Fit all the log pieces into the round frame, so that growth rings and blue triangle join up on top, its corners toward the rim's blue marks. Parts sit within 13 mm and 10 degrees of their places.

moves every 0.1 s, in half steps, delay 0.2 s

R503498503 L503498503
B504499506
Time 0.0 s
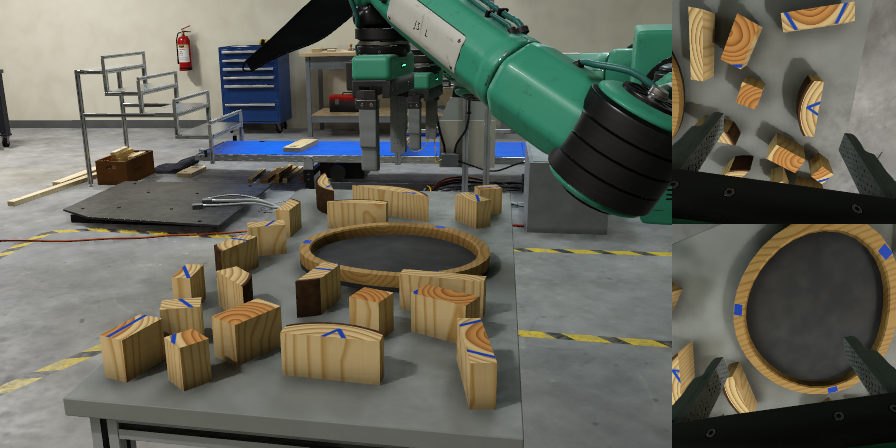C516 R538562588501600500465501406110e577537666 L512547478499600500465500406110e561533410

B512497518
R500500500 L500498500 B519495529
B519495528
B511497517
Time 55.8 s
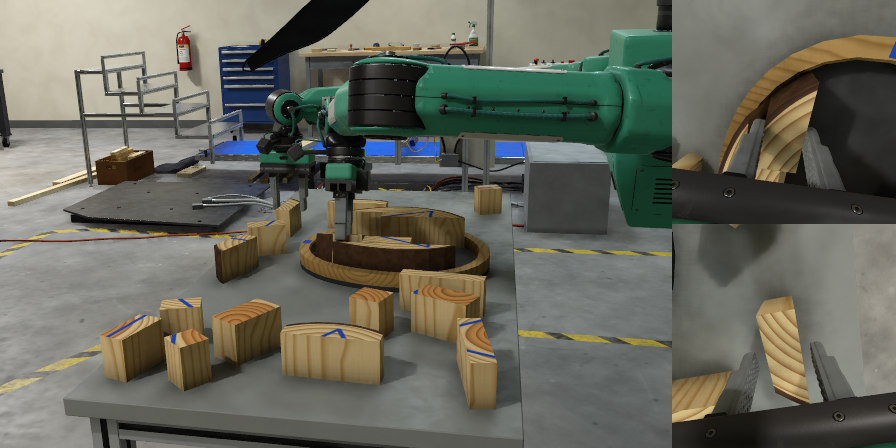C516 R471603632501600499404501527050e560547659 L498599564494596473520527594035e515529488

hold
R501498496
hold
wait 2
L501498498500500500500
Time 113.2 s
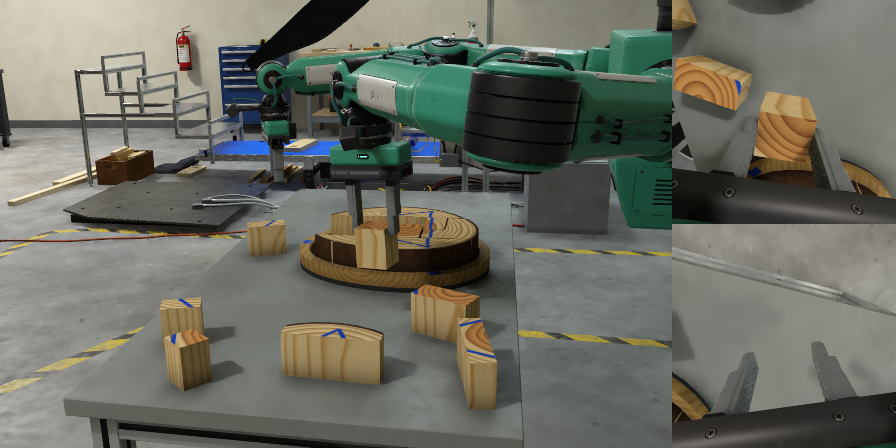C516 R463589647500600500479500598051e557530652 L511580513506600496412507546047e541526428

L529498622498488490500e436490613
L529498622498488490500e443492616
L528498621496488492500e452496616
L528498621498488493500e459498619
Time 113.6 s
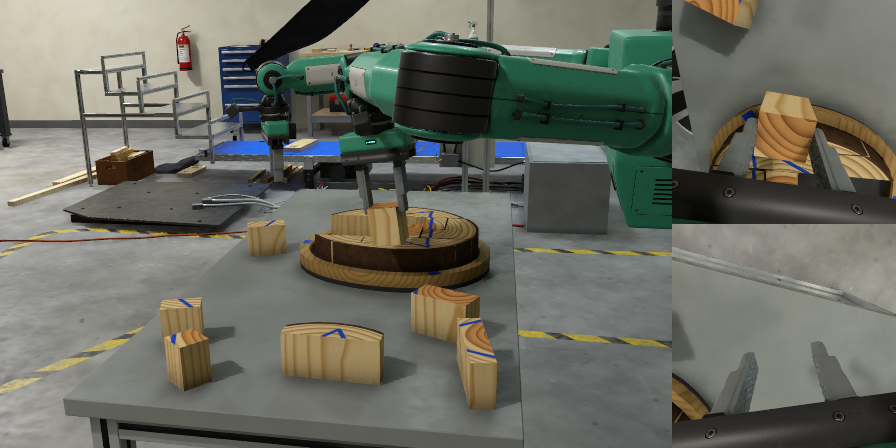C516 R463589647500600500479500598051e557529652 L517579538513599494408514537047e526522450

L529498622499488492500e468500618
L529496622499488492500e475502619
L525498611499488492500e483506615
L523498599499490492500e490508600
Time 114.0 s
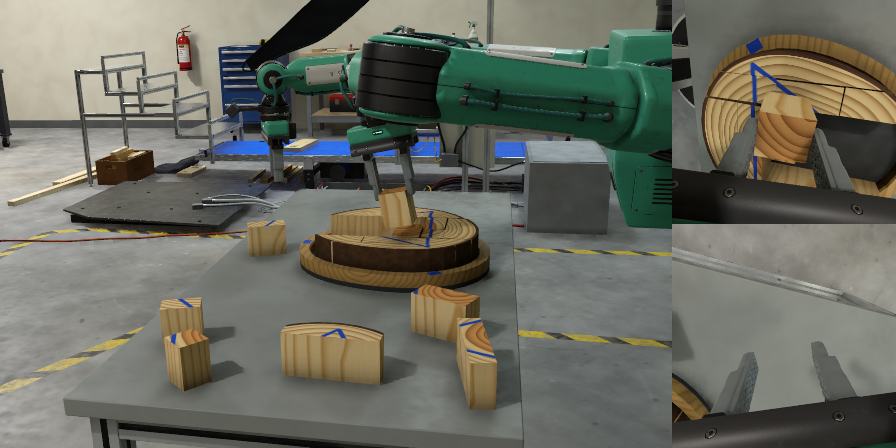C516 R463589647500600500479500598051e557529652 L522579563520598493407521529047e518521475

L517498576499492494500e496506577
L514496555500494497500
L507498526
L504498508
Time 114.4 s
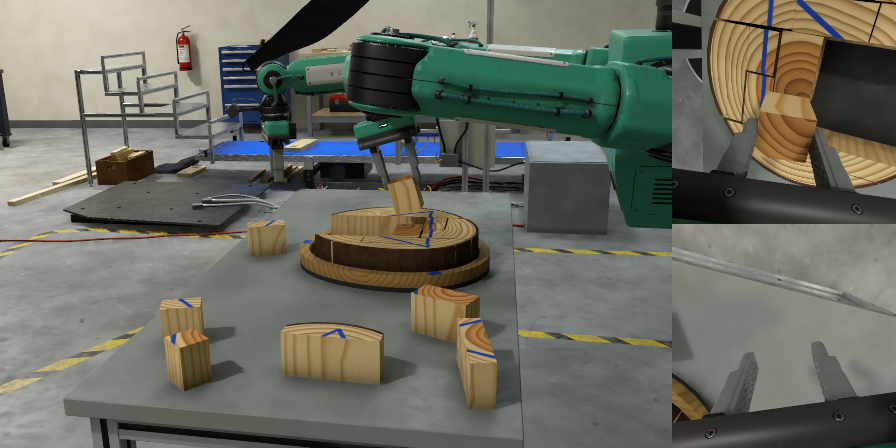C516 R463590647500600500479500598051e557529652 L527579584526596493406527522047e516522495

hold
hold
hold
hold
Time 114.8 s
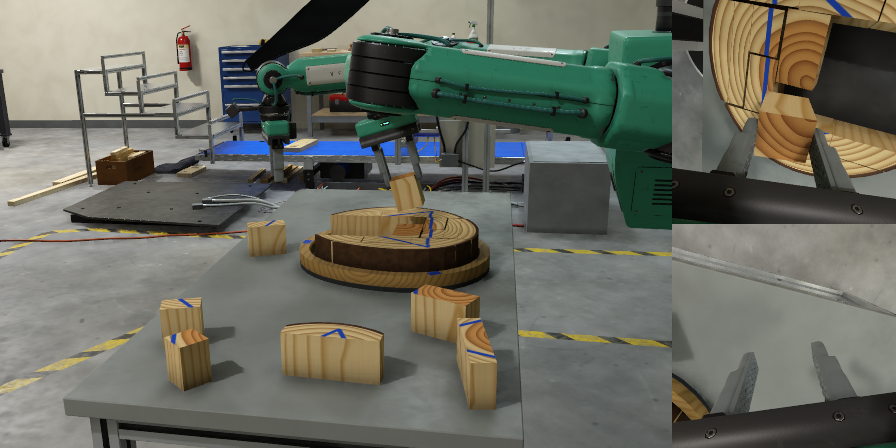C516 R463589647500600500479500598051e557529652 L528579588526596493406527520047e516522499

L501498496
hold
hold
hold
L501508498501500498500
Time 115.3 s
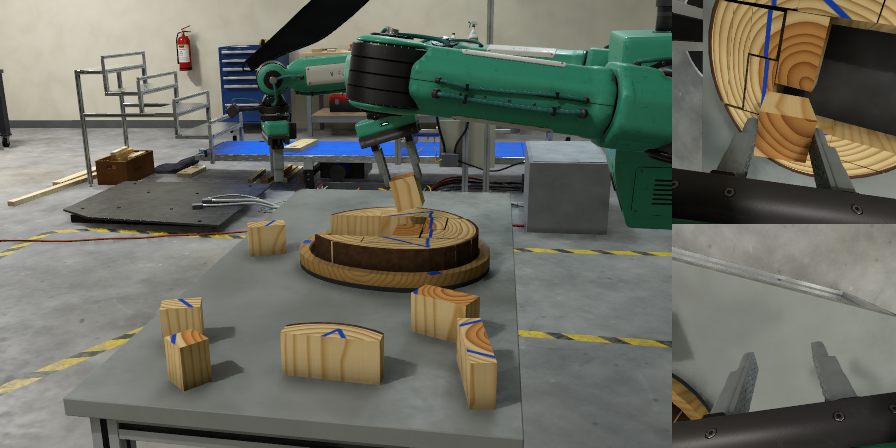C516 R463589647500600500479500598051e557529652 L528579588526596493406527520047e516522498

L501522498
L500542497501500498500
L501558498
L503562497
L504556498e497528503
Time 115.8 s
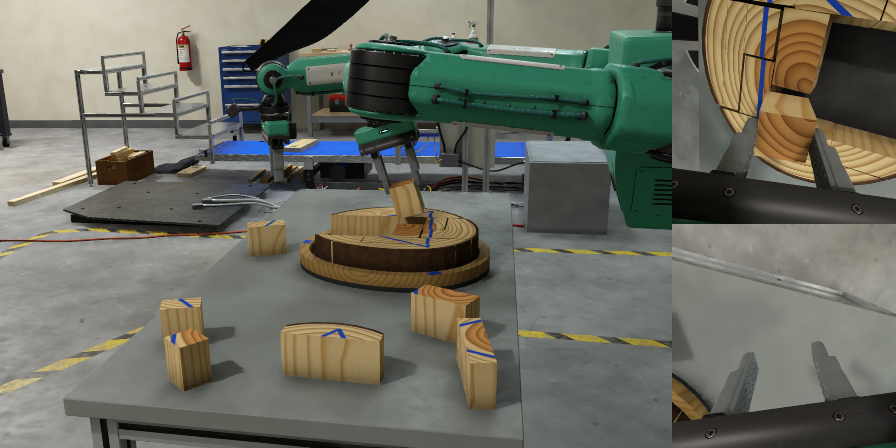C516 R463589647500600500479500598051e557529652 L527584588527596494406528521047e515525498

L504542498e499518502
L503528500
L503516500
L503510500
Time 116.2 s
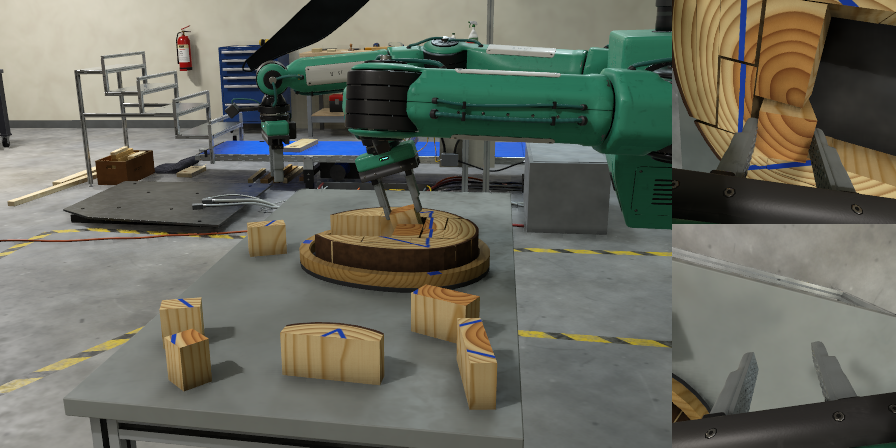C516 R463590647500600500479500598051e557529652 L528596587528596494406528521047e515531498

L503508500
L501506498
L501504498
hold
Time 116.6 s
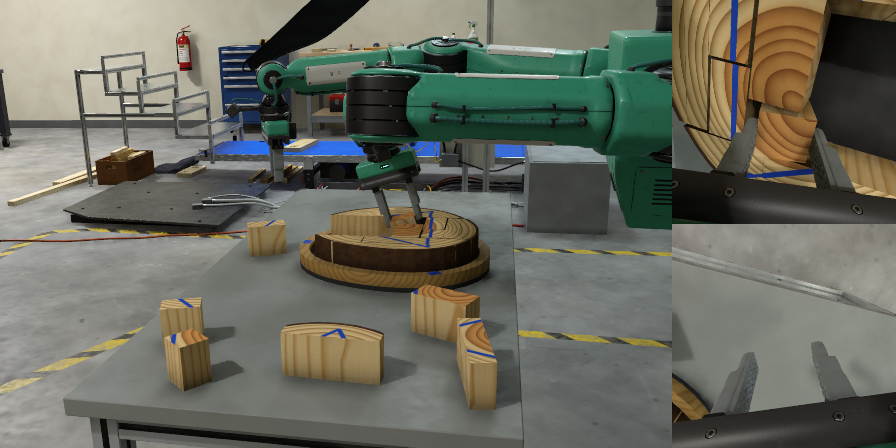C516 R463589647500600500479500598051e557529652 L528599588528596494406528521047e515533499

hold
L501500498500500500514
hold
hold
hold
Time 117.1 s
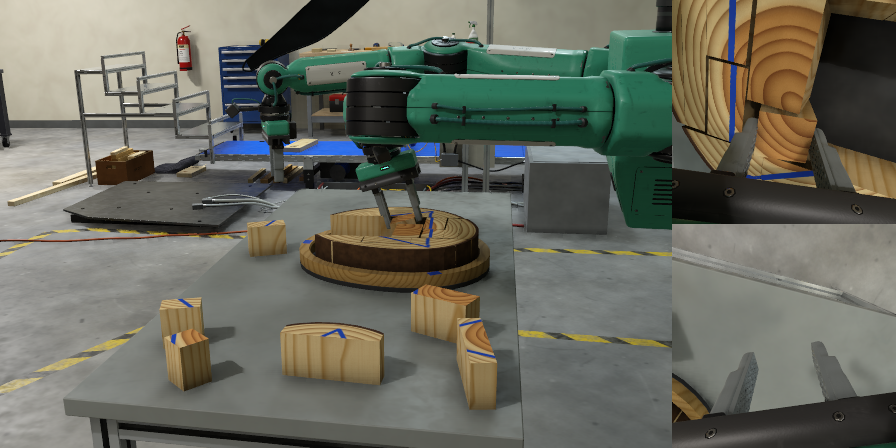C516 R463589647500600500479500598051e557530652 L528599587528596494406528521055e515533499

L502486501
L502468501
L504452483500494503500
L508444449501480506500
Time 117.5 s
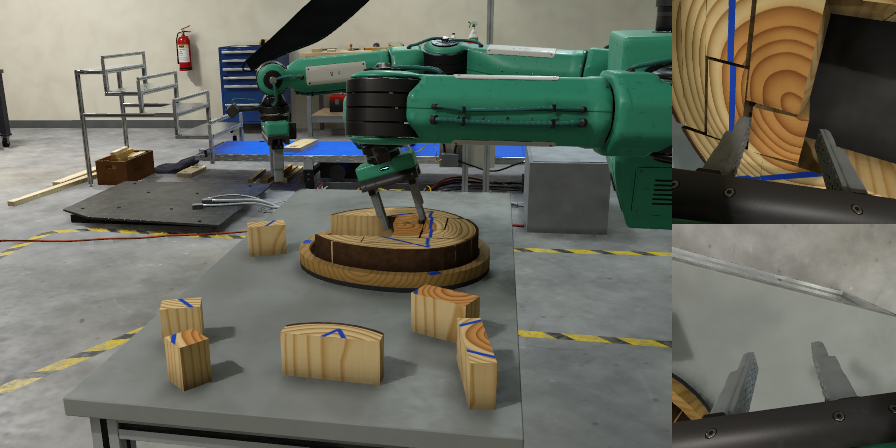C516 R463590647500600500479500598051e557530652 L528599587528596494406528521061e515533499

L509452414501468508500e508464398
L512474388501460508500e516474376
L513492374500456510500e527482367
L514498369498456512500e537490360
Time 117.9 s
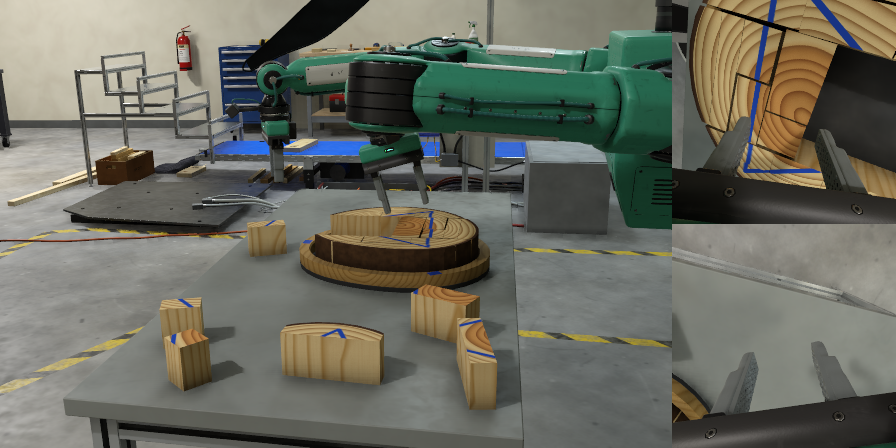C516 R463590647500600500479500598051e557529652 L528589578524597498403524509061e516526487

L514500369497456510500e548494363
L513500371497454510500e558498369
L511500370495454509500e569502368
L513498368494456508500e579508376
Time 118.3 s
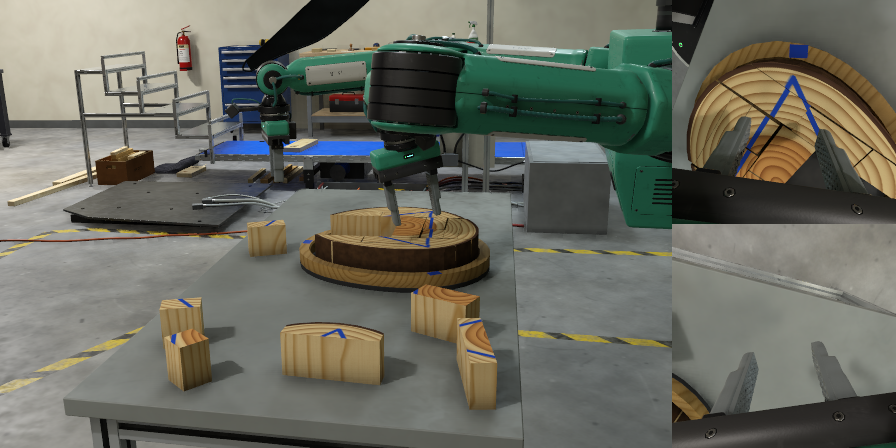C516 R463589647500600500479500598051e557529652 L530588552516599504404517478061e523523457

L514498369492456509500e588514380
L514500369492456509500e599520385
R504498501 L513500374491458508500e603524396
L511498385492460506500
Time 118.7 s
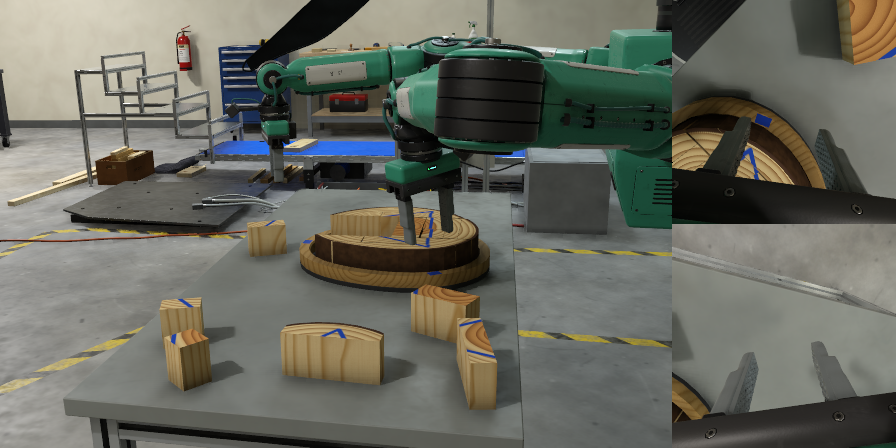C516 R463589647500600500479500598051e557529652 L532588525508600506415509448061e539524430

L511498405492466506500
L508500427492474504500
L504498454494484501500
L502498478
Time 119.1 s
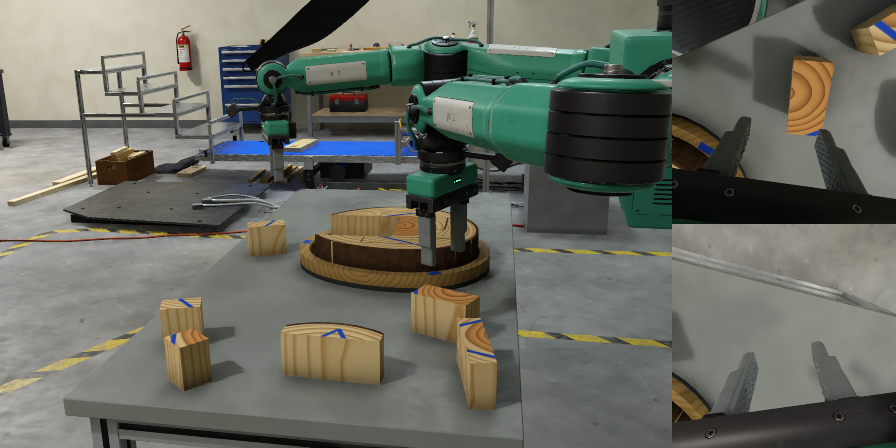C516 R463589647500600500479500598051e557530652 L534588501501600503433503426061e561530410

hold
hold
hold
hold
